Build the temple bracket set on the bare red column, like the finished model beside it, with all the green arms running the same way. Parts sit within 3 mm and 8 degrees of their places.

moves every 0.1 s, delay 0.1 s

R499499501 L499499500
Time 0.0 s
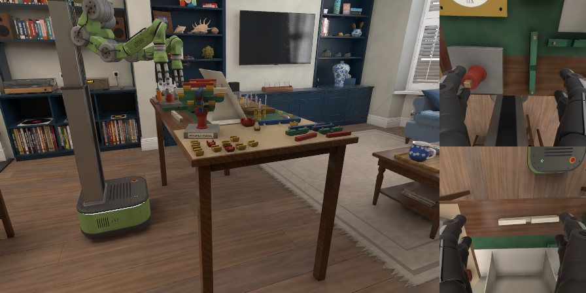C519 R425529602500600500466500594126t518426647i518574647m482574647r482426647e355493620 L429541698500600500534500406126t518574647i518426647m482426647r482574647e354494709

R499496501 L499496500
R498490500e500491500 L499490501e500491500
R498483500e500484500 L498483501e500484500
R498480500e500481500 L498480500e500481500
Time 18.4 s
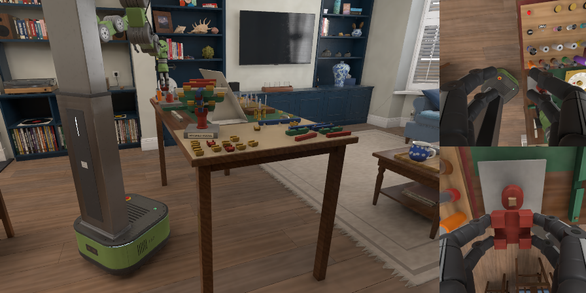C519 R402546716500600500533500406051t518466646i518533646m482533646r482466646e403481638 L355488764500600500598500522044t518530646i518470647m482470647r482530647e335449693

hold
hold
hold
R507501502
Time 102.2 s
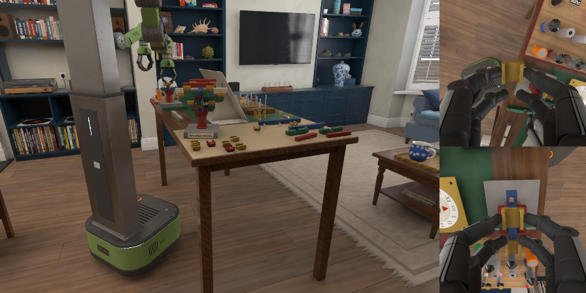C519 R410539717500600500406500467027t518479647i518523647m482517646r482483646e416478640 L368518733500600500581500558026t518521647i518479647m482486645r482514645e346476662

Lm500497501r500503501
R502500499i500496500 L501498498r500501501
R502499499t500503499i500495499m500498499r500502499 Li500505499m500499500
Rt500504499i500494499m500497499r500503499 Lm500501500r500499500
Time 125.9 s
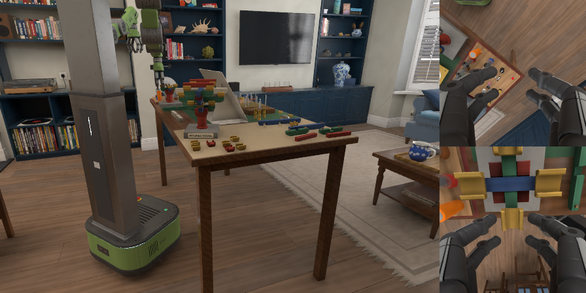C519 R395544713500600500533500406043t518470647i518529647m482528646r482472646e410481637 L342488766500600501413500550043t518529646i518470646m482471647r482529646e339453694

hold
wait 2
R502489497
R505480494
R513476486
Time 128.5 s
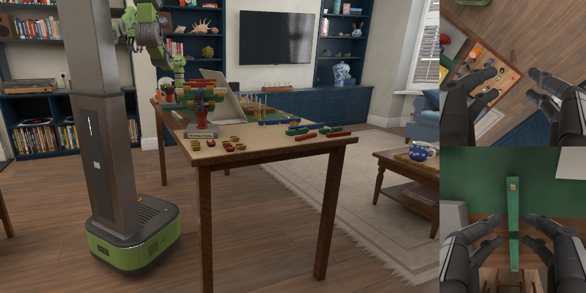C519 R432571683500600500542500409028t518478646i518522647m482521647r482478647e424499607 L342488767500600501413500550043t518529646i518470646m482471647r482529646e339454694

R487513491
R492512494
R497510497501500500500
R499506499
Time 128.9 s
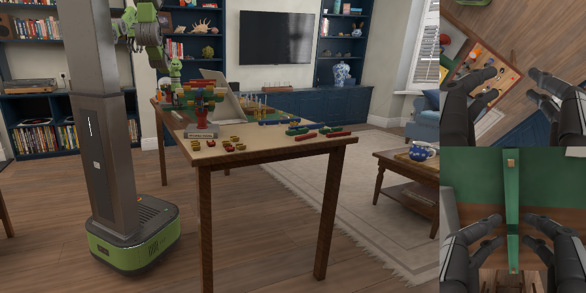C519 R428576682500600501542500409028t518478646i518522647m482521647r482478647e423501605 L342488766500600501413500550043t518529646i518470646m482471647r482529646e339454694

hold
hold
Rt500502500i500497500m500497500r500503500
Rt500505500i500495500m500495500r500505500
Ri500495500m500495500r500505500
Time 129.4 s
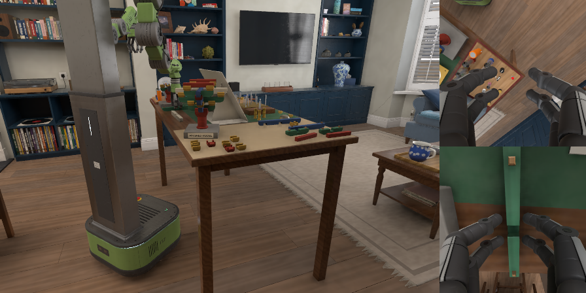C519 R428576682500600501542501409026t518479646i518521647m482520647r482479647e423501605 L342488766500600501413500550043t518529646i518470646m482471647r482529646e339454694

Rt500505500i500495500m500495500r500505500
Rt500505500i500495500m500496500r500505500
Rt500503499i500495498m500495498r500505498
Rt500505498i500491496m500490496r500509496
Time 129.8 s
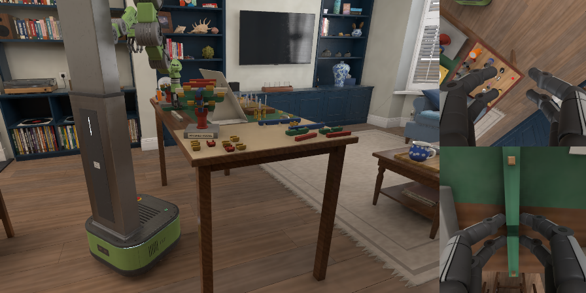C519 R428576682500600501542501409016t518485647i518516647m482516647r482484647e423501605 L342488766500600501413500550043t518529646i518470646m482471647r482529646e339454694

Rt500509496i500485494m500485494r500514494
Rm500486494
Ri500487495
Ri500488495
hold
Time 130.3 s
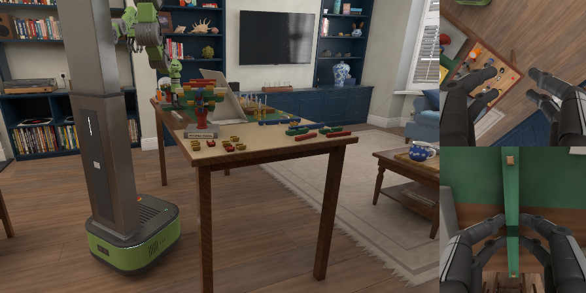C519 R428576682500600501542501409013t518485646i518514646m482514646r482485646e423501605 L342488766500600501413500550043t518529646i518470646m482471647r482529646e339454694

hold
R500491499
R500480500
R498468502500501500500
R495459505
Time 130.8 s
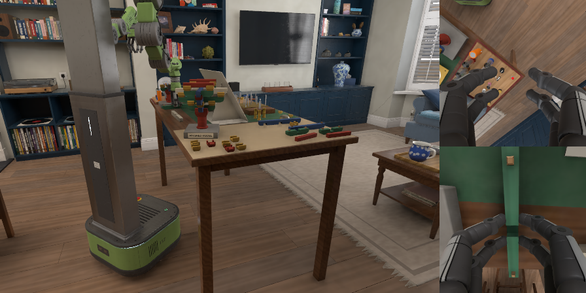C519 R428571682500600501542501409013t518485646i518514646m482514646r482485646e423500604 L342488767500600501413500550043t518529646i518470646m482471647r482529646e339454694

R493451508499501499500
R491448512499502499500
R489448516500503500500
R487450520500503500500
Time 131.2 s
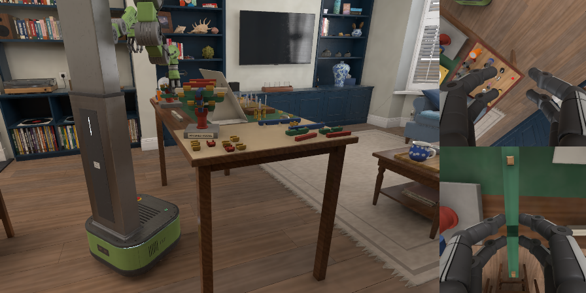C519 R425553686501600501540500408013t518485646i518514646m482514646r482485646e422494608 L342488766500600501413500550043t518529646i518470646m482471647r482529646e339454694

R485456524499503500500
R483465529499502500500
R481478534500502500500
R480490537500502500500
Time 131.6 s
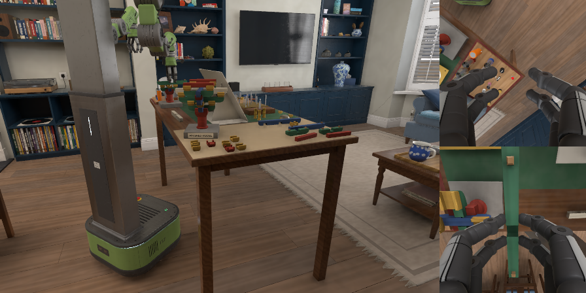C519 R418533699501600500536499407013t518485646i518514646m482514646r482485646e420482624 L342488766500600501413500550043t518529646i518470646m482471647r482529646e339454694

R482498536501502500500
R484504531
R488506523
R492505515
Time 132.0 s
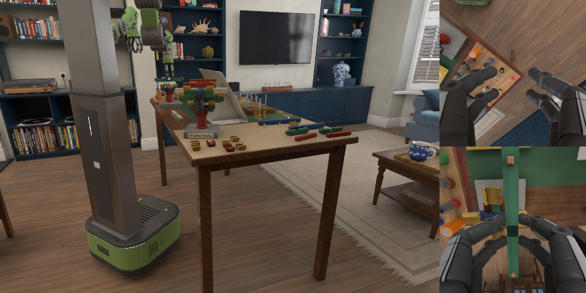C519 R411533714502600499534499406013t518485646i518514646m482514646r482485646e416477638 L342488767500600501413500550043t518529646i518470646m482471647r482529646e339454694

R496503506501500501500
R500501500
hold
hold
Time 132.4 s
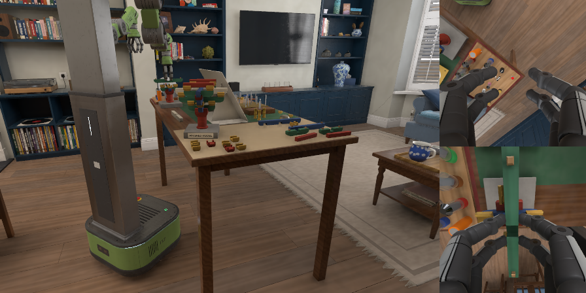C519 R410535717501600500534499406013t518485646i518514646m482514646r482485646e416477640 L342488766500600501413500550043t518529646i518470646m482471647r482529646e339453694

R500504501501500500500
R499509502501499500500
R499509502
R500507500
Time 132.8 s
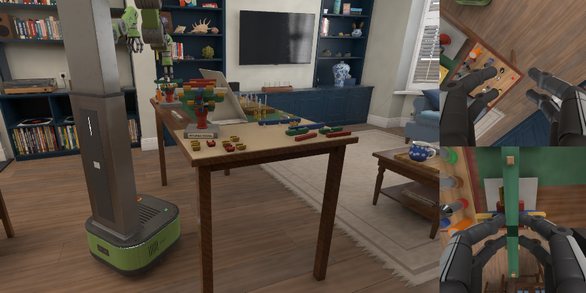C519 R410537718501600500534500406013t518485646i518514646m482514646r482485646e416478641 L342488767500600501413500550043t518529646i518470646m482471647r482529646e339453694

R501505498
R501504498501500499500
R501502498t500509496m500488496
hold
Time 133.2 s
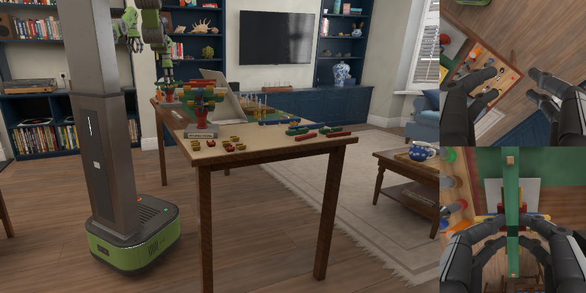C519 R410540719502600501535500406013t518485646i518514646m482514646r482485646e416479640 L342488767500600501413500550043t518529646i518470646m482471647r482529646e339453694

hold
Rt500507497i500491497m500491496r500510496
Rt500502499i500497499m500497499r500504499
Rt500499500i500501500m500501500r500499500
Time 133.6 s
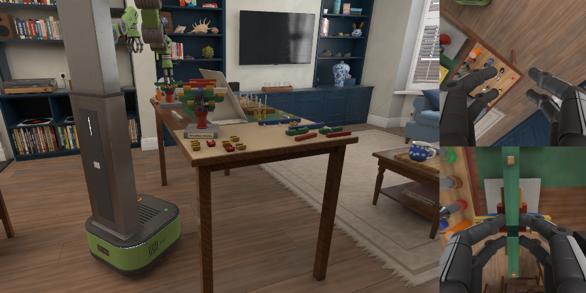C519 R410540719502600501534500406014t518485646i518515646m482514646r482485646e416479640 L342488767500600501413500550043t518529646i518470646m482471647r482529646e339453694

Rt500499500i500501500m500501500r500498500
Rt500498500i500501500m500502500r500498500
Rt500498500i500502500m500502500r500498500
Rt500494500i500506500m500506500r500494500
Ri500506500m500506500
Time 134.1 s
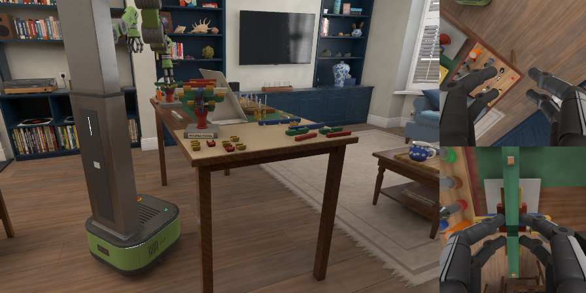C519 R410540719502600501534500406019t518482646i518517646m482517646r482482646e416479640 L342488766500600501413500550043t518529646i518470646m482471647r482529646e339453694

Ri500505500
Ri500503500m500503500
hold
Rt500499500r500499500
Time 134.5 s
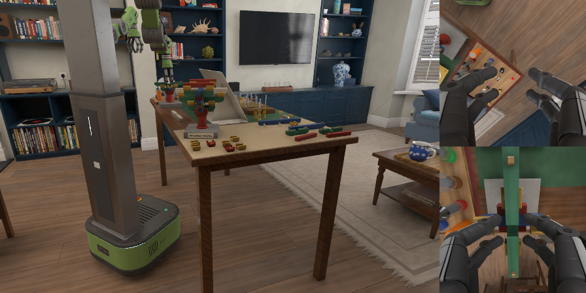C519 R410540719502600501534500406030t518477646i518523646m482523646r482477646e416479640 L342488767500600501413500550043t518529646i518470646m482471647r482529646e339453694

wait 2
R500492498500500501500
R500482498499501501500
R501472498499503501500
R501464498500506501500t500496500i500504500m500504500r500496500
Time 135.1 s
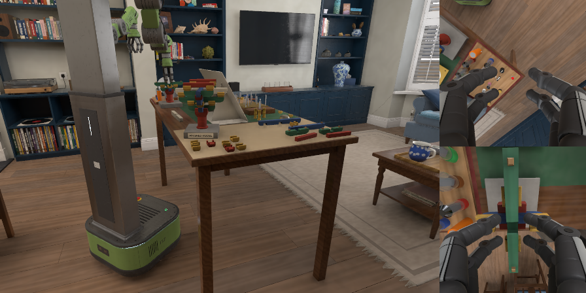C519 R410535719501600500533500406031t518477646i518523646m482523646r482476646e416476641 L342488767500600501413500550043t518529646i518470646m482471647r482529646e339453694

R501457496500512501500t500495500i500505500m500505500r500495500
R501455495499516501500
R501459495499518500500
R501466495499517500500
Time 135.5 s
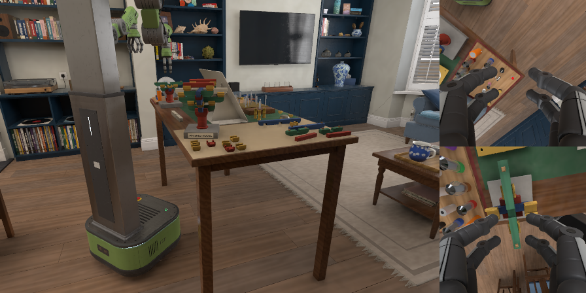C519 R410517718500600500515501401040t518472646i518528646m482528647r482472646e416469641 L342488766500600501413500550043t518529646i518470646m482471647r482529646e339453694

R501476496499514500500
R501484497500510500500
R500491497500505500500
R500496498
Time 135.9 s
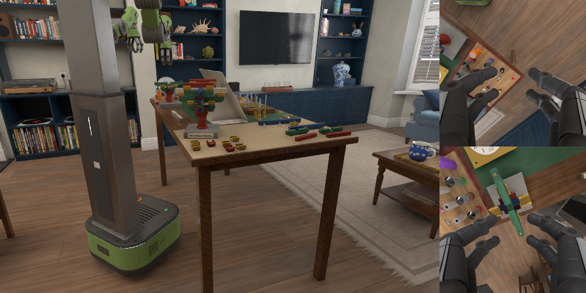C519 R410508717500600500496500400041t518472646i518528646m482528647r482472646e416465641 L342488767500600501413500550043t518529646i518470646m482471647r482529646e339453694

hold
hold
B499499499
B496496497
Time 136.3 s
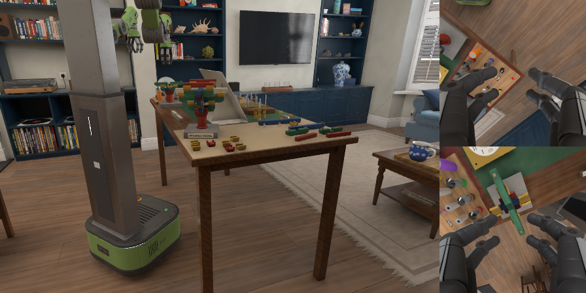C519 R410508717500600500496500400041t518472646i518528646m482528647r482472646e416465642 L342488767500600501413500550043t518529646i518470646m482471647r482529646e340453694

B492490493
B487485489
B483480485
B479475481
